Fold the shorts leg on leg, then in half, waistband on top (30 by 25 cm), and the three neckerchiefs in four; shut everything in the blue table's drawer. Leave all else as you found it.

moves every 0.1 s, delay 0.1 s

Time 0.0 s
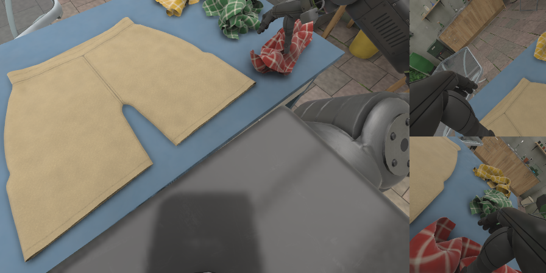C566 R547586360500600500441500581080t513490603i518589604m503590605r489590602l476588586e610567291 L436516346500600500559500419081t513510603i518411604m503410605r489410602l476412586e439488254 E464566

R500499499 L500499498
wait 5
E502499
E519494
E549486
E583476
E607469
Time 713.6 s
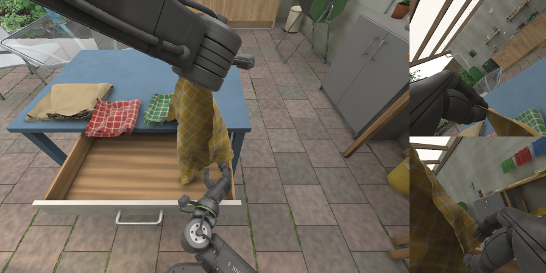C550 R507627324481531593592474528028t512519604i518560605m503560605r490560602l477561592e548629229 L490552347484585551526553419000t512466605i519459605m502461606r489462602l477460591e442490280 E500550

R498505517
hold
hold
hold
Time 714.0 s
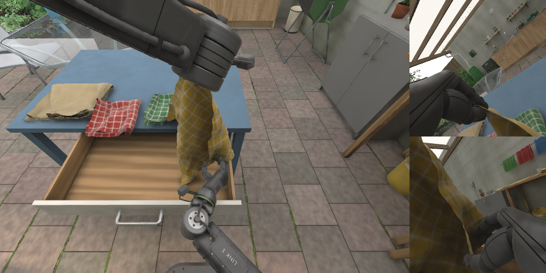C550 R506629330481531593592474528028t512519604i518560605m503560605r490560602l477561592e547629231 L490552347484585550526553419000t512466605i519459605m502461606r489462602l477460591e442490280 E500550

R500499499
hold
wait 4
R498500499500501501500
R496500500
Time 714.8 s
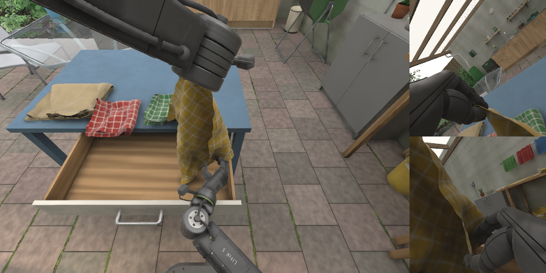C550 R506628330481531593592474528028t512519604i518560605m503560605r490560602l477561592e546629231 L490552347484585551526553419000t512466605i519459605m502461606r489462602l477460591e442490280 E500550

R494500500501502501500
R494500501501503500500e495500510
R494500501501503501500e497500513
R496501502501503501500e498500515
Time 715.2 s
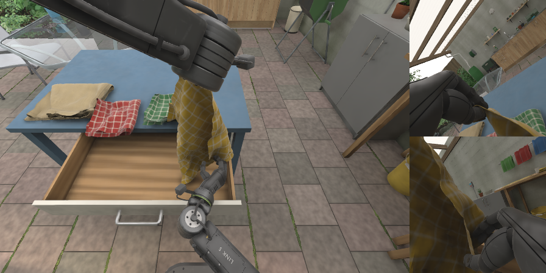C550 R504629330483530594593474525028t512519604i518560605m503560605r490560602l477561592e545629234 L490552347484585551526553419000t512466605i519459605m502461606r489462602l477460591e442490280 E500550

R497501503500503501500e499500514
R498501505500503501500e499500515
R499500506e499499514
R499500506501502500500e500499513
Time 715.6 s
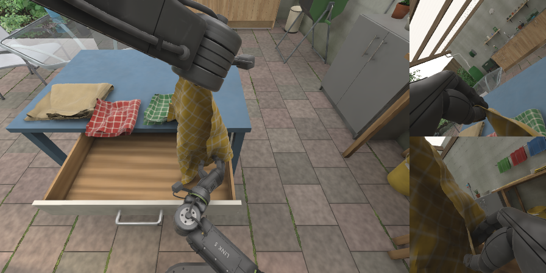C550 R503629332486530594594476522028t512519604i518560605m503560605r490560602l477561592e544629238 L490552347484585551526553419000t512466605i519459605m502461606r489462602l477460591e442490280 E500550

hold
R500500501500501500500
hold
hold
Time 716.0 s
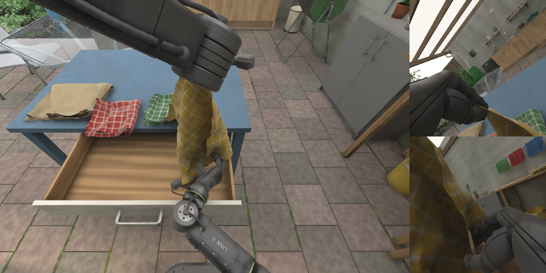C550 R503629333487529595595475520028t512519604i518560605m503560605r490560602l477561592e544629240 L490552347484585550526553419000t512466605i519459605m502461606r489462602l477460591e442490280 E500550

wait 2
Rt500502500i500498500m500498500r500497500l500498500
Rt500504500i500496500m500495500r500495500l500496500
R501499500i500496500r500495500l500495500
Rt500504500i500496500m500495500r500496500l500495500
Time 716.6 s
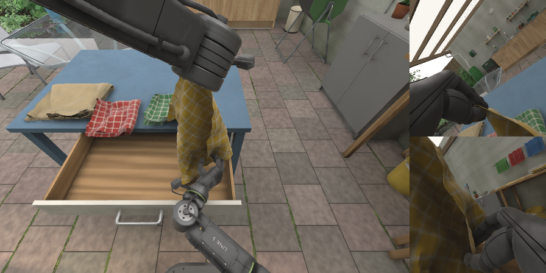C550 R503629333487530595595476520023t512521604i518557605m503557605r490556602l477559592e544629240 L490552347484585551526553419000t512466605i519459605m502461606r489462602l477460591e442490280 E500550

Rt500503500i500496500
Rt500501500i500499500m500501500r500498500
R500499499t501505499i500498499m500499499r500495500l500495500
Rt501510497i500495498m500497499
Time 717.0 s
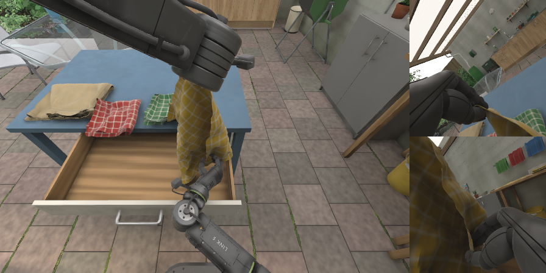C550 R503629333487530595595476520016t513525604i518553605m503554605r490552602l477554592e544629240 L490552347484585551526553419000t512466605i519459605m502461606r489462602l477460591e442490280 E500550

Rt501513496i500493498m500495499
hold
Rr500499500l500499500
R501500500i500498500m500498500r500498500l500498500
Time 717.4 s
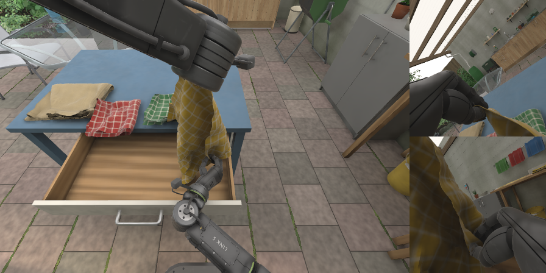C550 R503629333487530595595476520000t513536601i518548603m503549604r490549602l477550592e544629240 L490552347484585551526553419000t512466605i519459605m502461606r489462602l477460591e442490280 E500550

Rt500500501i500499500m500499500
Rt500498501r500498500
R501499500t500497502i500500501r500498500l500498500
Rt500496502i500501501m500500501
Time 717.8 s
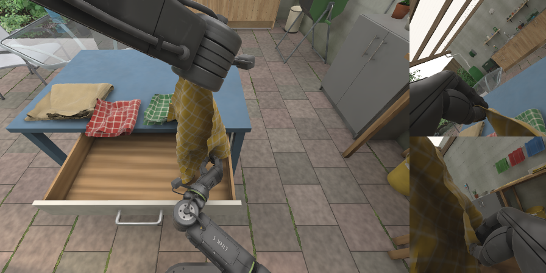C550 R503629333487530595595476520001t513534602i518547604m503548604r490546602l477548592e544629240 L490552347484585551526553419000t512466605i519459605m502461606r489462602l477460591e442490280 E500550

Rt500496502
Rr500498500l500499500
Rl500498500
hold
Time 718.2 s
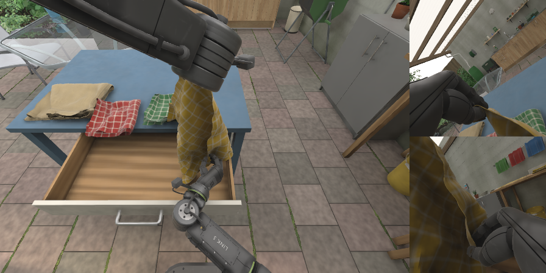C550 R504629333487530595595476520005t513531604i518548605m503548605r490544602l476546592e544629240 L490552347484585551526553419000t512466605i519459605m502461606r489462602l477460591e442490280 E500550

Rt500499500
hold
hold
Rt500499500
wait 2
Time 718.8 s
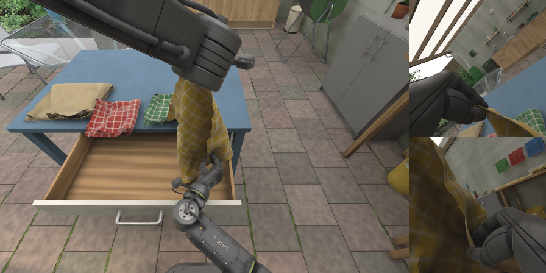C550 R504629333487530595595476520006t513529604i518548605m503548605r490544602l476545592e544629240 L490552347484585551526553419000t512466605i519459605m502461606r489462602l477460591e442490280 E500550

hold
Rt500497501i500504501m500504501r500506500l500504500
Rt500503501i500498501m500496501r500495500l500498500
Rm500495500r500495500l500494500
R500499500t500506500i500494500m500494499
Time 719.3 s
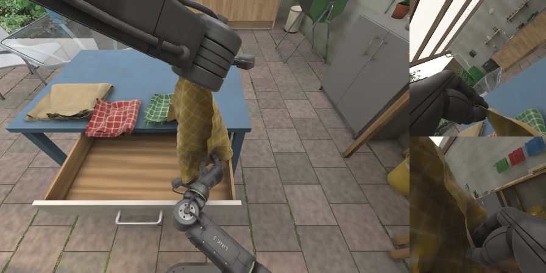C550 R504629333487530595595476520004t513530605i518548606m503546606r489542603l476544592e544629240 L490552347484585551526553419000t512466605i519459605m502461606r489462602l477460591e442490280 E500550

Rt500506500i500494500m500494500r500496499
Rt500506500i500494499m500495500
Rt500506500i500493499m500494500
R500500499t500507499i500497499m500498499
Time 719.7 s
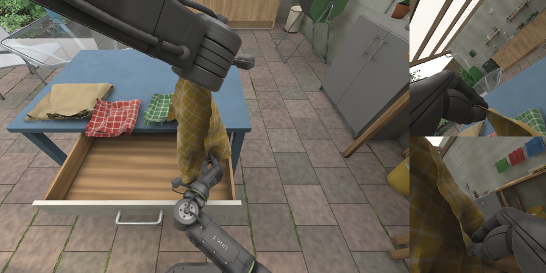C550 R504629334487530595595476520000t513534606i518544606m503541606r489538602l476540592e544629241 L490552347484585551526553419000t512466605i519459605m502461606r489462602l477460591e442490280 E500550

Rt500512496i499493498m501496498
Rt501520493i498489496m501494497
Rt501522492i498488495m501493497
hold
R500499500
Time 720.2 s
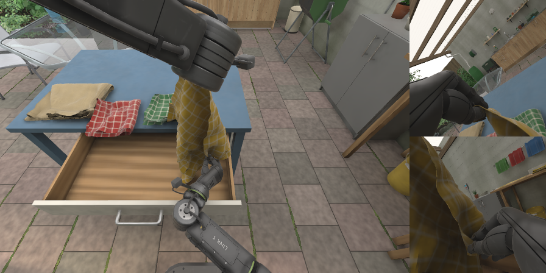C550 R504629334487530595595476520000t513535606i517544606m504541607r489538602l476540592e544629241 L490552347484585551526553419000t512466605i519459605m502461606r489462602l477460591e442490280 E500550

Ri500487495
R500499501
hold
R500500501m500493496
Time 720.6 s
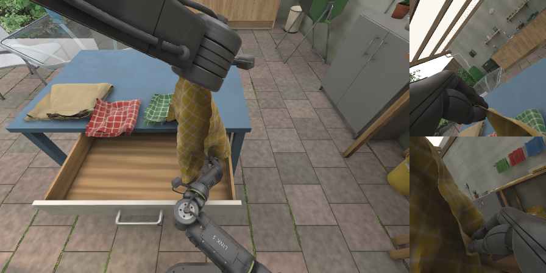C550 R503629334487530595595476520000t514536606i519543606m504540607r489538602l476540592e544629241 L490552347484585551526553419000t512466605i519459605m502461606r489462602l477460591e442490280 E500550

R500500501
R500499501
R500499501
hold
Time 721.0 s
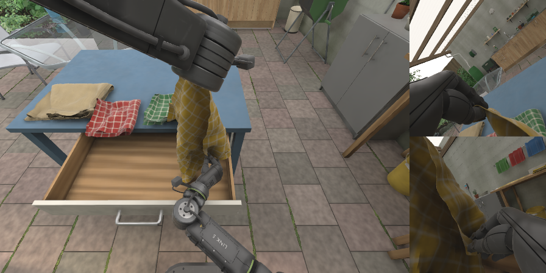C550 R503629335487530595595476520000t514536606i519543606m503539606r489538602l476540592e544629241 L490552347484585551526553419000t512466605i519459605m502461606r489462602l477460591e442490280 E500550

hold
R500499500
hold
hold
R500500499
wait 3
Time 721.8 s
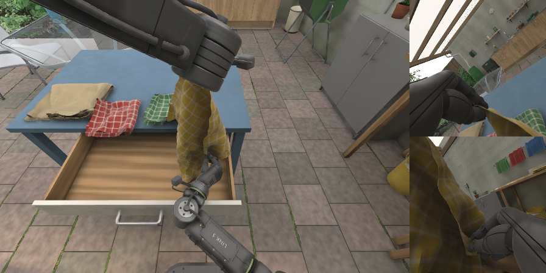C550 R503629335487530595595476520000t514536606i519543606m503539606r489538602l476540592e544629241 L490552347484585551526553419000t512466605i519459605m502461606r489462602l477460591e442490280 E500550

R503497499500499498500 L499499499501501500500
R506495499501497496500 L498499499501502500500
R510493499501496494500e511502493 L497499499502503500500
R512491498501495493500e511502489 L497500499502504500500
R513490498501495492500e512502487 L497499500503504500500
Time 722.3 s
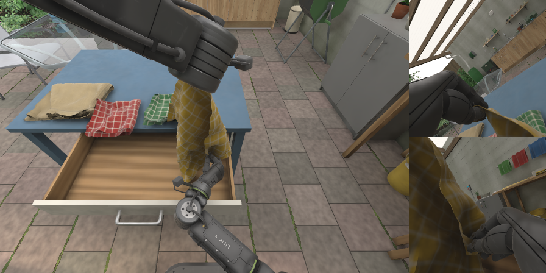C550 R505628335486530594593471523000t514536606i519543606m503539606r489538602l476540592e547629240 L489552347485584552524554419000t512466605i519459605m502461606r489462602l477460591e440490279 E500550

R513489498501494491500e514501489 L496499500503504499500
R515488498501494490500 L495499500503505499500
R515487498501494489500 L495500500503505500500
R516485498501493489500 L495500500503506500500
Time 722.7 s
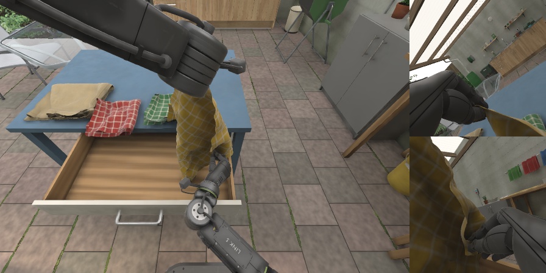C550 R510624334482531593588461529000t514536606i519543606m503539606r489538602l476540592e553630236 L488552348488582555520557420000t512466605i519459605m502461606r489462602l477460591e437490279 E500550

R517484499501493489500 L494499501504506500500
R518483499501492488500 L494499501504506500500
R518482498501492487500e527497495 L493499501504506500500
R518481498501492487500e527496495 L493499501504506500500
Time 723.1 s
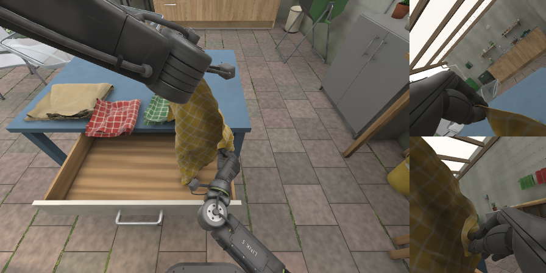C550 R515619334479533592579450536000t513536606i520543606m503539606r489538602l476540592e562629235 L486551348492580560515560421000t512466605i519459605m502461606r489462602l477460591e433491279 E500550

R518480498501492487500 L492499501504507500500
R518479499501491486500 L492499501505507499500
R518478499501491486500 L492499501505507499500
R518477499501491486500 L492499501505507500500
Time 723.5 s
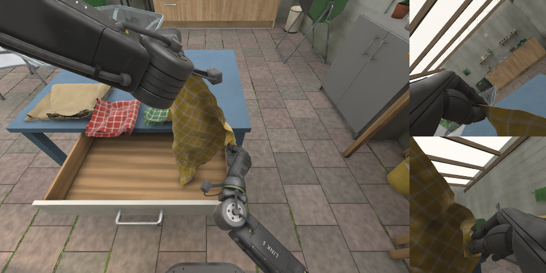C550 R521613334475536590566439543000t513536605i520543606m503540606r489538602l476540592e572627235 L484551349497577564509564424000t512466605i519459605m502461606r489462602l477460591e427492279 E500550

R518475499501492486500 L492499501504507500500
R519474500501492487500 L491499501504506500500
R519473501501492488500 L491499502504506500500
R518471502501492488500 L491499502504507500500e476513502
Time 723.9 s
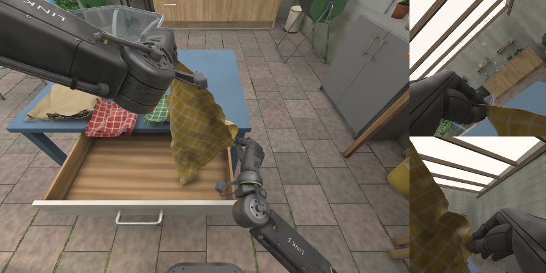C550 R527605334473540588551429548000t513536605i520543606m503540606r489538602l476540592e584623237 L481551350502574568503567426000t512466605i519459605m502461606r489462602l477460591e422494278 E500550

R518470503501493488500 L491499502504507500500e473516503
R518469505502493488500 L490498502504507499500e471518502
R518469506501493489500 L490498502505507499500e472518501
R518467507501493489500 L490498502505507499500e473519501
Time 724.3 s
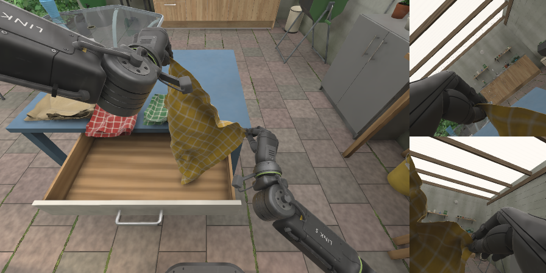C550 R533596335471543586537422551000t512537605i520543606m503540606r489538602l476540592e596615242 L478551351508571570498571429000t512466605i519459605m502461606r489462602l477460591e413499279 E500550

R518467507501493489500 L490498502505507500500e473520500
R517466508501493488500 L490499502504507500500e474521499
R516467509501493488500 L490499502504507500500e475522498
R514467510501493488500 L490498503504506500500e476522498
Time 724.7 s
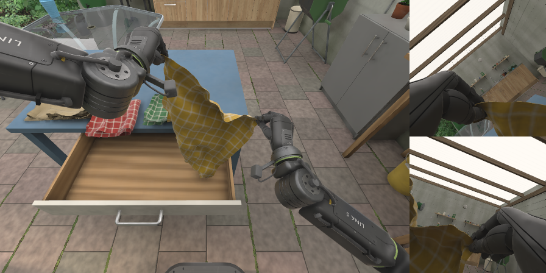C550 R539585338469546583522418553000t512537605i520542606m503540606r489538602l476540592e608604248 L475550353514567573492574434000t512466605i519459605m502461606r489462602l477460591e404506278 E500550

R513467510501493489500 L490498503504506500500e477522497
R512468510501493489500 L491498503504506500500e478522497
R511468510501493490500 L491499503504506499500e480521496
R510469511500494491500 L491498503504505499500e481521496
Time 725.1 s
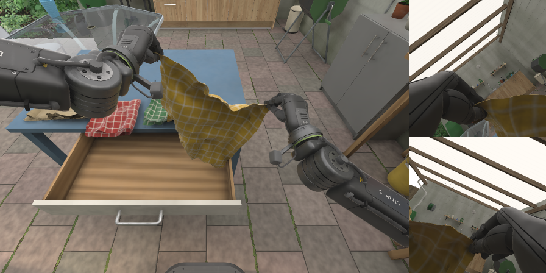C550 R543575342469549581507416554000t512537605i519542606m503541606r489538602l476540592e617590253 L473550354519564575488577437000t512466605i519459605m502461606r489462602l477460591e396513277 E500550

R509470511500495492500 L491499503503505500500e482521496
R509471513500496493500 L491498503503505500500e483520496
R508471513501496493500 L491499503503505500500e485519496
R507472514501496494500 L492498503503505499500e486519496
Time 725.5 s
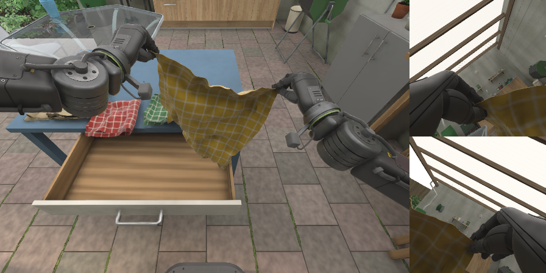C550 R546565346469553579496416554000t512537605i519542606m503541606r489538602l476540592e621579256 L470549355523561576484579441000t512466605i519459605m502461606r489462602l477460591e391519276 E500550

R506474515501496494500 L492499502503504500500e487519496
R506475515501497494500 L493499502503504500500e489518496
R506476514501497495500 L493499502503504500500e490517496
R505477513501497495500 L493499503503504500500e491516496
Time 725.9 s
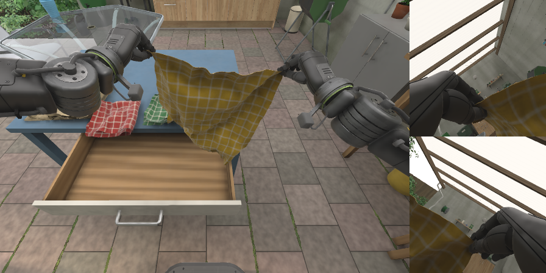C550 R549557351469554578487416553000t512537605i519542606m503541606r489538602l476540592e622573260 L468549357527558576482581445000t512466605i519459605m502461606r489462602l477460591e387525274 E500550

R504479513500497496500 L494498502502504500500e492515497
R503481512500498496500 L494499502502503500500e493514497
R502483510500498497500 L495498501502503499500e495512498
R501489506 Le497508499
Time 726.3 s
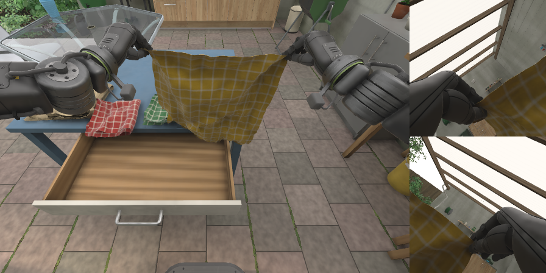C550 R550550356469556577482417553000t512537605i519542606m503541607r489538602l476540592e622569263 L466549358530557577479582447000t512466605i519459605m502461606r489462602l477460591e384530273 E500550

hold
R501498500
hold
hold
